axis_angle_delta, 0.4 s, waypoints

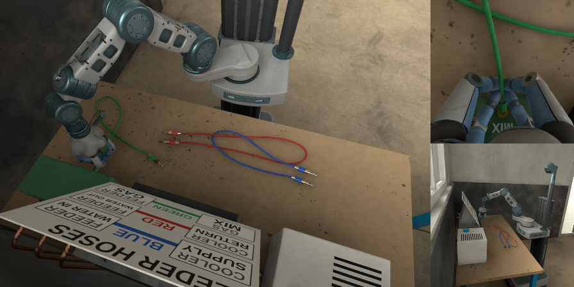R 521 -418 51, 13 -1 -99, 79 61 10, 7, tips 0 -12 155, 12 0 154, 0 14 156, -13 0 156. Base. Camera 790 72 830, -45 -12 -88, -19 98 -4

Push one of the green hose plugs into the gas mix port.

position: 1.5 0.1 0.1; rotation: -0.56 -0.60 0.57 0.7; gripper: 0.0; thumb: 0.0 0.1 0.0; index: -0.1 0.0 0.0; middle: 0.0 -0.4 -0.1; ring: 0.4 0.0 -0.1
base: 0.0 0.0 0.0
